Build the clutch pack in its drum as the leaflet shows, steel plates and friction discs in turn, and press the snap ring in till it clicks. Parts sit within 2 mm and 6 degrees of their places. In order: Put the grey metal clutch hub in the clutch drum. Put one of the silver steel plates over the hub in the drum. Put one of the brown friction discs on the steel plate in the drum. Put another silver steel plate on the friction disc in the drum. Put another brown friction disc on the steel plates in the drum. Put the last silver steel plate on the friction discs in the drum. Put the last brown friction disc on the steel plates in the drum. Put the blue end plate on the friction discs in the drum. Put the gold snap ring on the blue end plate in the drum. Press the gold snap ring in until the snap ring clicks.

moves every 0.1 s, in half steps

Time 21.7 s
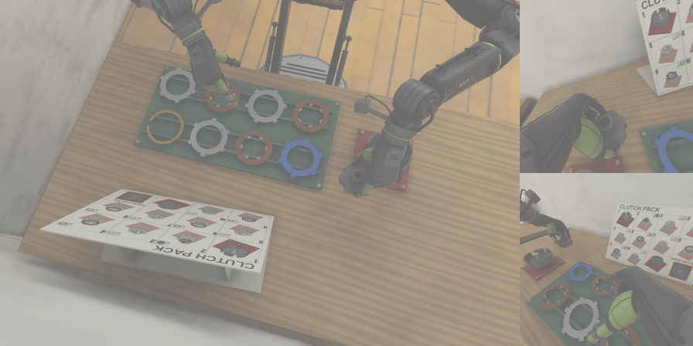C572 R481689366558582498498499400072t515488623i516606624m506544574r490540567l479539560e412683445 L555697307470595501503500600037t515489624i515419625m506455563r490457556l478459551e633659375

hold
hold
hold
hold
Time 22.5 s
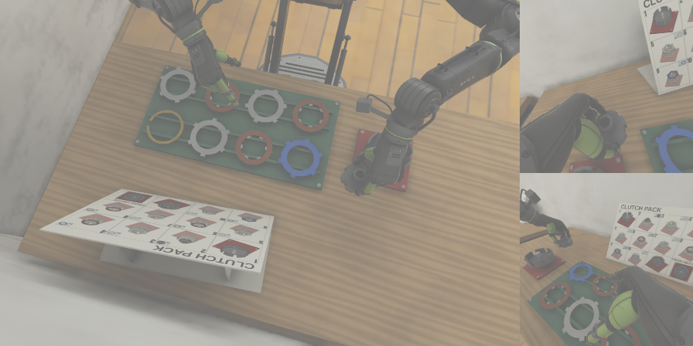C572 R482689366557582499499499400072t515488623i516606624m506544574r490540567l479539560e411683445 L555698307469595501503500600037t515489624i515419625m506455563r490457556l478459551e633659377

hold
hold
L511492513500510500500
L525490525500520500500
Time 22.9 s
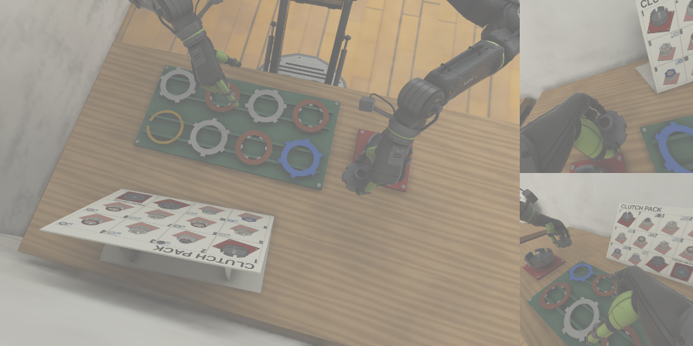C572 R482689366557582499499499400072t515488623i516606624m506544574r490540567l479539560e411683445 L556698308469595502506500600037t515489624i515419625m506455563r490457556l478459551e634659378

L537490533500528500500
L543492539500534500500
L546492540499538498500
L546492540499540498500
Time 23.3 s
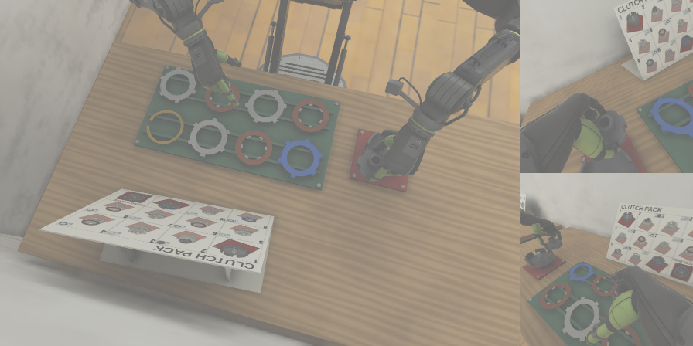C572 R482689366557582499499499400072t515488623i516606624m506544574r490540567l479539560e411683445 L565697315471595509529500596037t515489624i515419625m506455563r490457556l478459551e643659386

L543492539499540498500
L543494537499538498500
L543496537499538498500
L540496536499536498500
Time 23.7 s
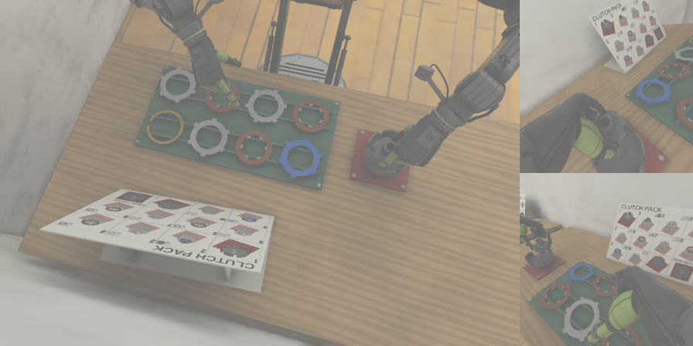C572 R482689366557582499499499400072t515488623i516606624m506544574r490540567l479539560e411683445 L576697324477596516558500581037t515489624i515419625m506455563r490457556l478459551e649659393

L531504529499528498500
L518510519500518500500t501482498
L508508510
L502500506502502499500
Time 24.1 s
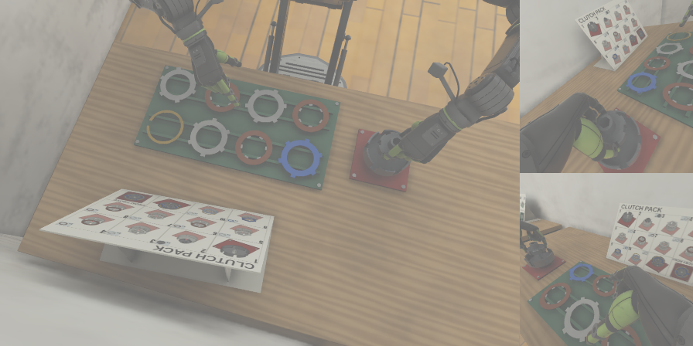C572 R482689366557582499499499400072t515488623i516606624m506544574r490540567l479539560e411683445 L579700328479596519567500574037t515489624i515419625m506455563r490457556l478459551e651660396

hold
hold
L501496502499504498500
L503502503499506496500
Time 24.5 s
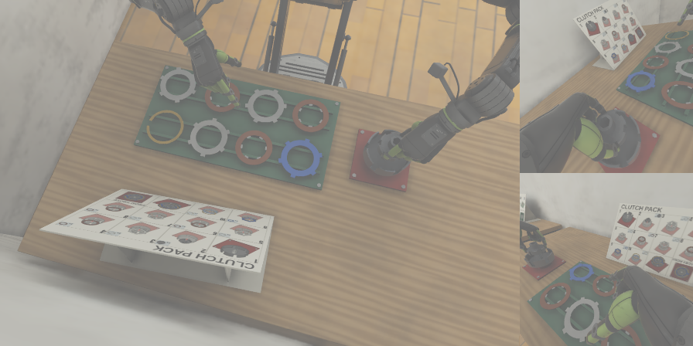C572 R482689366557582499499499400072t515488623i516606624m506544574r490540567l479539560e411683445 L579700328480596520568499574037t515489624i515419625m506455563r490457556l478459551e651660396

L501508504
L500516504
L499522503
L501528502
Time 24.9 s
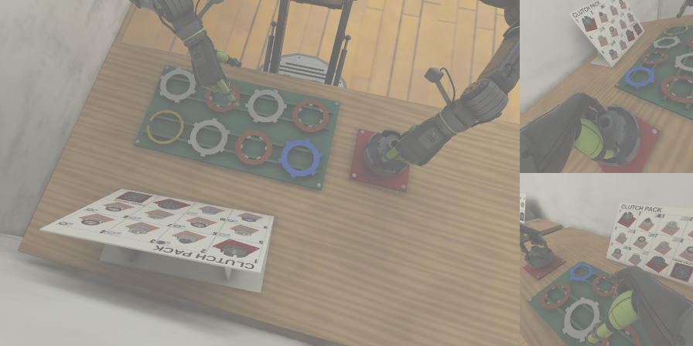C572 R482689366557582499499499400072t515488623i516606624m506544574r490540567l479539560e411683445 L580705328481596520569499573037t515489624i515419625m506455563r490457556l478459551e651661396

L500530500
L499532503t501486499i501514499
L499518503498500501500t500495500i500505500
Lt500501500i500499500
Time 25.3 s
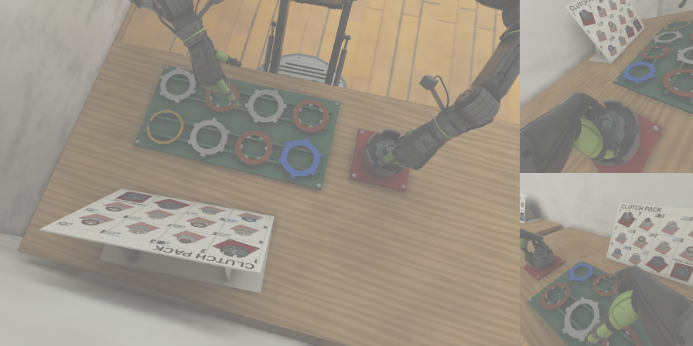C572 R482689366557582499499499400072t515488623i516606624m506544574r490540567l479539560e411683445 L580711328481596519569499573038t515490625i514419625m506455563r490457556l478459551e651663396

Lt500503500i500497500
Lt500505500i500495500
Li500495500m500501505r500502504l500500503
Lm500502507l500501503
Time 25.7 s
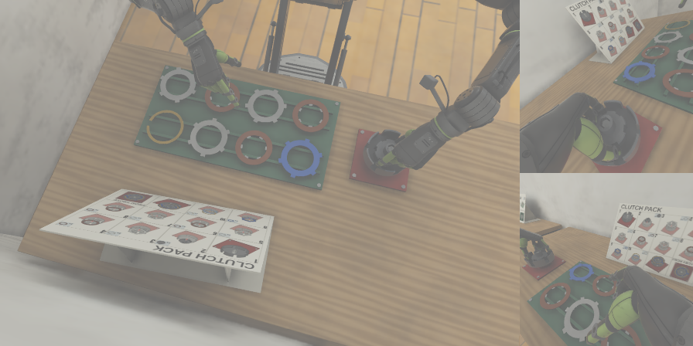C572 R482689366557582499499499400072t515488623i516606624m506544574r490540567l479539560e411683445 L580711328481596519569499573046t514495625i514413626m506455566r490458558l478459552e651663396

L499498503t501500500m500502507r500502507l501502506
Li501500500m500500506r500501504l500501503
Lt500499500m500500503r500500504l500500503
Lm500500504r500500502l500500502
Lm500499504r500500502
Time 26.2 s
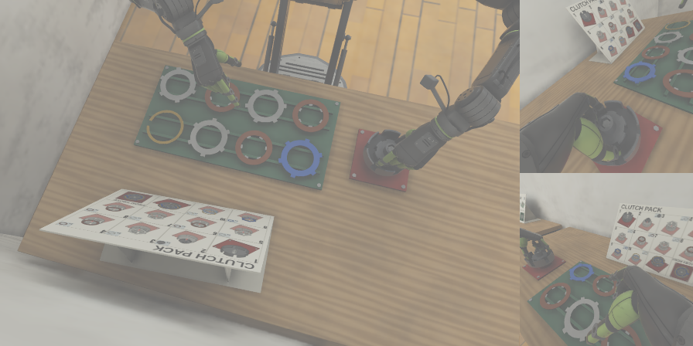C572 R482689366557582499499499400072t515488623i516606624m506544574r490540567l479539560e411683445 L580711328481596519569500573045t515494625i515412626m506457571r490459564l478460557e651663396

L497498503m500499505r500500502
L498484505m500499505l500500501e499490496
L498466505m500500504r500501501e502482499
L500450504m500500501e499486496
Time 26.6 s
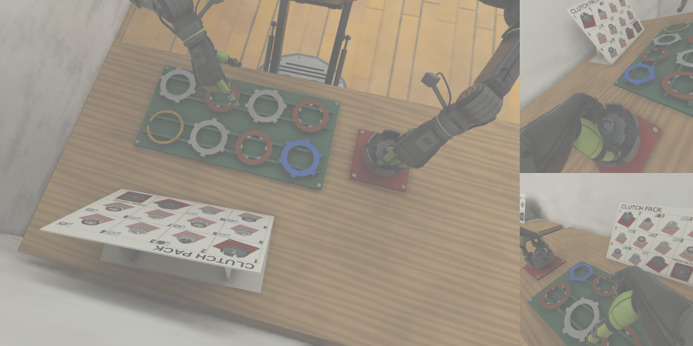C572 R482689366557582499499499400072t515488623i516606624m506544574r490540567l479539560e411683445 L580707328481596519569499572045t515494625i515412626m506456576r490459566l478460559e651661396

L501444504m500500498l501501501e499492498
L501452502e499492498
L501466502e499492498
L498480501e499492498
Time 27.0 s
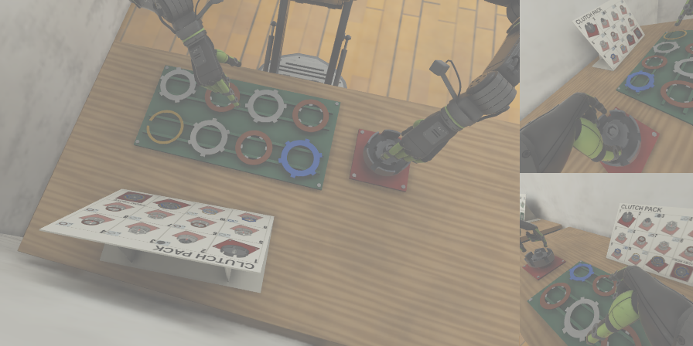C572 R482689366557582499499499400072t515488623i516606624m506544574r490540567l479539560e411683445 L580699328481596519569499573045t515494625i515412626m506456575r490460566l479461560e651659396

Le499494498
hold
hold
R501502504 L482498514501492504500t500507500i499493500
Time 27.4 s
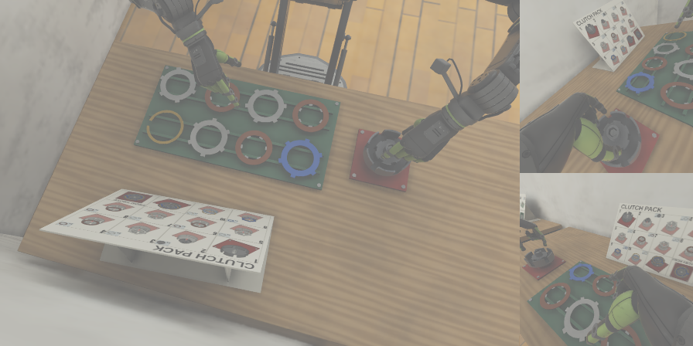C572 R482689366557582499499499400072t515488623i516606624m506544574r490540567l479539560e411683445 L580697328481596519569499573045t515494625i515412626m506456575r490460566l479461560e651658395

R504506505 L461500526503482507500t500518498i500482498
R506510504 L442500538504474511500
R506512504 L430500545505470513500
R509514505 L423502550506468515500
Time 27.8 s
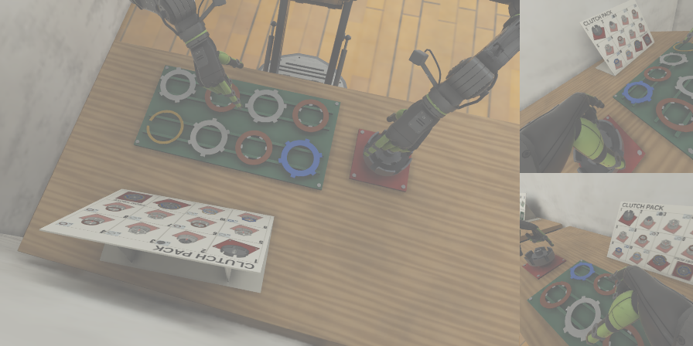C572 R483692366557582499499499400072t515488623i516606624m506544574r490540567l479539560e412685445 L568698335471594518555501583071t515511623i515395624m506456575r490460566l479461560e652659397

R509514505 L421502551507466517500
R509514505 L423502550507464517500
R509514505 L423502550507464517500
R508514503 L423502550506466515500
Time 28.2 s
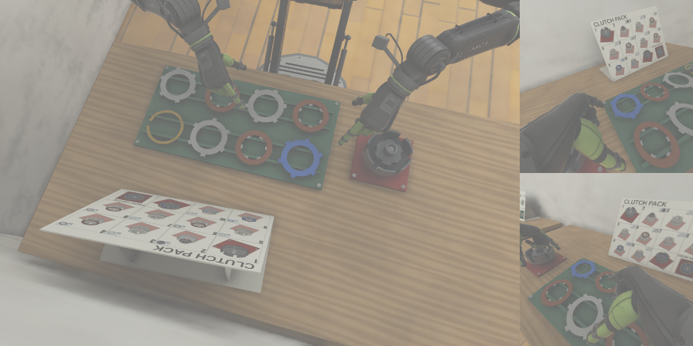C572 R485695367557582499499499400072t515488623i516606624m506544574r490540567l479539560e412686446 L551698345456589512532503595072t515512623i515395624m506456575r490460566l479461560e650661394

R508516503502500499500 L423504550506466515500
R509522505 L417510552506466515500
R509528505 L414518554506470515500
R510536504 L413528552504478511500e412548440
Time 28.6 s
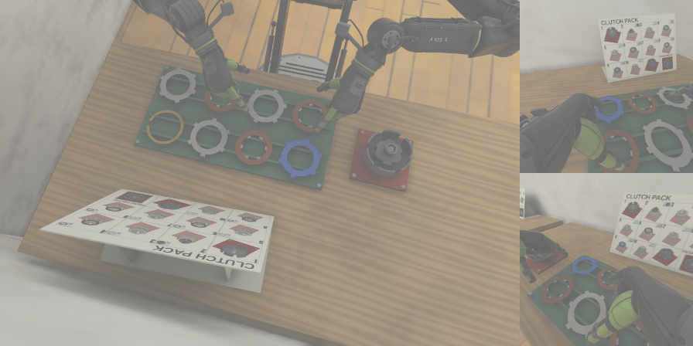C572 R487700368557582499499500400072t515488623i516606624m506544574r490540567l479539560e413689447 L533701355445584504509501600072t515512623i515395624m506456575r490460566l479461560e638668382

R510544504 L417538550502486506500e404550448
R509548505 L422546546e405554460
R509548505 L429550543501498502500e414550474
R508538503 L445540535e434540485
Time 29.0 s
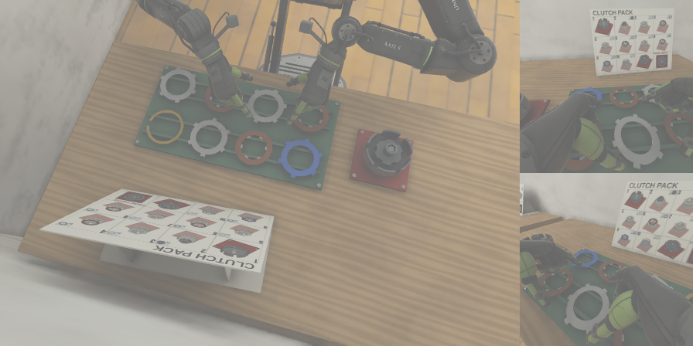C572 R489711368557582500499500400072t515488623i516606624m506544574r490540567l479539560e414693450 L515710364443582501502500600072t515512623i515395624m506456575r490460566l479461560e618679373

R506528504 L461528526
R503514503 L482514514
L496504506
hold
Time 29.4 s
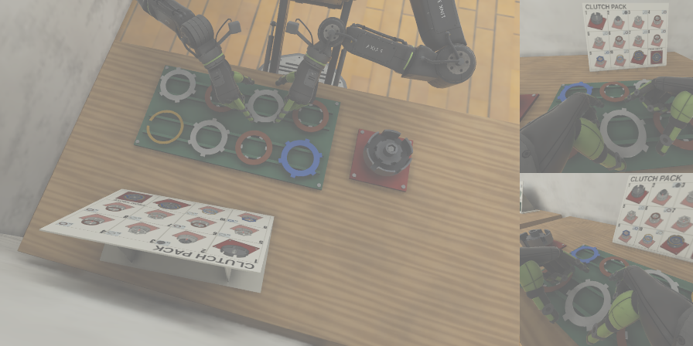C572 R489715368557582499499500400072t515488623i516606624m506544574r490540567l479539560e415694451 L510715368443582501502500600072t515512623i515395624m506456575r490460566l479461560e612683372

hold
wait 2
R503496501 L502498499
L504498499
hold
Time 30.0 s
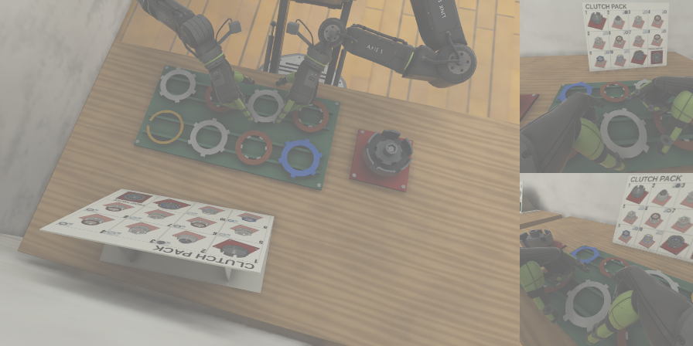C572 R489715368557582499499500400072t515488623i516606624m506544574r490540567l479539560e415694451 L510715367443582501502500600072t515512623i515395624m506456575r490460566l479461560e612683372

R502498499
hold
hold
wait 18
R501516504 L506518504
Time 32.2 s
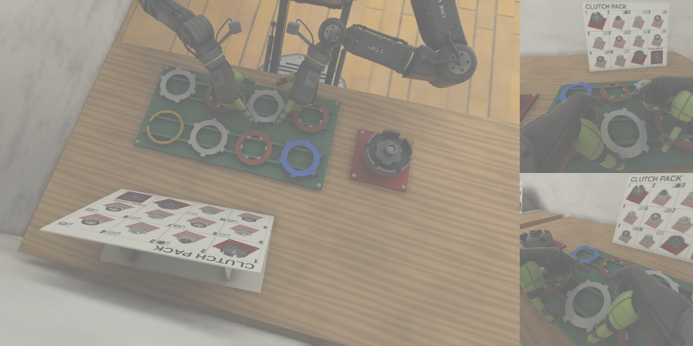C572 R489715368557582499499500400072t515488623i516606624m506544574r490540567l479539560e415694450 L510715367443582501502500600072t515512623i515395624m506456575r490460566l479461560e612683373

R503534503 L509534505497500499500
R507534502 L502532506
R510522503t500505501i500496501 L494520502500500500500t500493502i500506502
R509510501 L494510502
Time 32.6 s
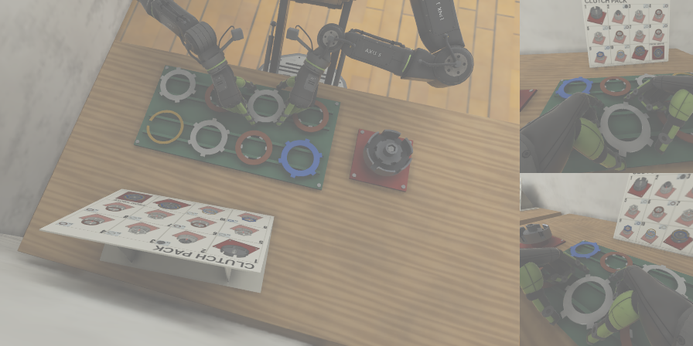C572 R490721368557582500499500400070t515489623i515605624m506544574r490540567l479539560e416697452 L510721368443582501502501600070t515511623i515396624m506456575r490460566l479461560e612687374

Rt500506501i500501500 L498504501
Rt500506501i500493502m500500499r500501499l500500499 Lt501495501i500504501
Rt501508502i500490503m500500497r500500497l500500497 Lt501495501i500505501
Rt501506502i500489503 Lt501494501
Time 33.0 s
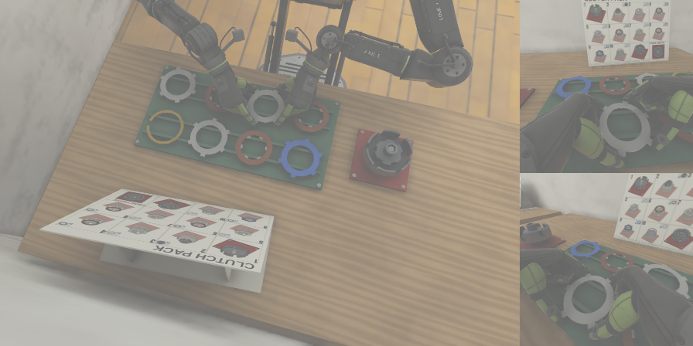C572 R491722368557582499499500400066t514492624i515604624m506544573r490540566l479539559e417697452 L510722368443582501502500600067t514509623i515398625m506456575r490460566l479461560e612688374

Rt501507502i500489503m500500497r500500497l501500497 L499498503i500506501
R506496504t502508502m500500497r500500497l501501498 L497494503t502493502
R510490503i501491502m500500497r500500497l501501498 L494490502t502492502i500506502
R510480503 L494480502t503491502i501507502
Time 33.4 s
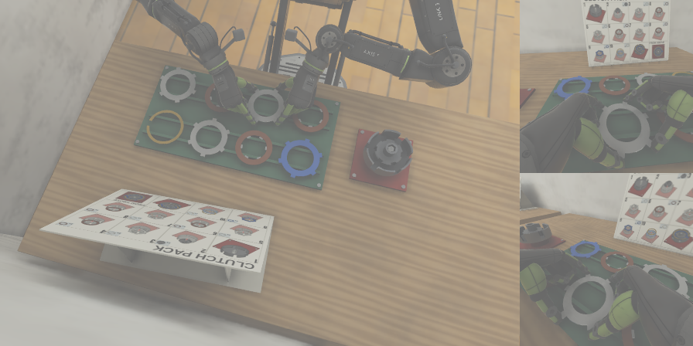C572 R491721368557582499498500400066t514492624i514602625m506544569r490540562l479540555e417697451 L510721368443582501502500600067t513509623i514398624m506456575r490460566l479461560e612687374

R509468501499500498500m500500497r500501498l500501498 L498468501t504490502e494480490
R516454498 L507450497i502509502e504468488
R527440493 L519438493t505490502e515462490
R539436489r500501499 L529434486t506489503i502510503e528458495
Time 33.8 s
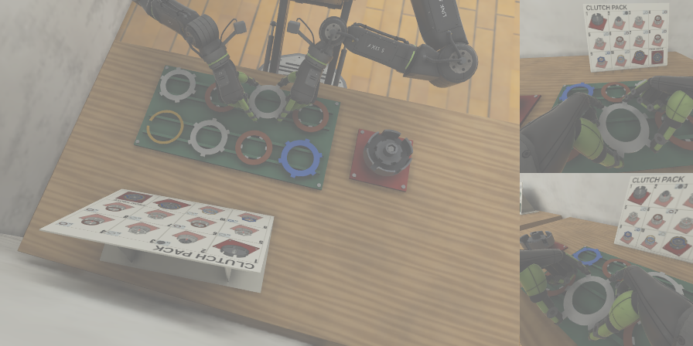C572 R493712367557582499498500400066t513492624i514602624m506544566r490541560l479541554e417696447 L512712367443582501502500600066t512508623i514398624m506456575r490460566l479461560e613682372

R545436484 L536436483t507489503i503510503e539456500
R542448486 L533448485t507488503
R533464491 L522462489t507487503i502511503
R520478496 L509476496t503492502i501508502m500501499
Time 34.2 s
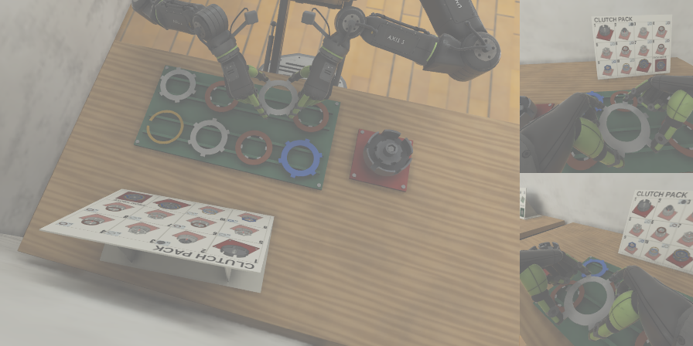C572 R500702364557582499498500400066t513492624i513603624m506544566r490541559l479541554e421695436 L519702363443582501502500600066t513508624i515398625m506456575r490460566l479461560e620674373

Lt502491502i500509502m500500497r500500498l500500498
Li500508502r500500497
Lm500500497l501500497
R510498503 L500496500m500500497r500500497
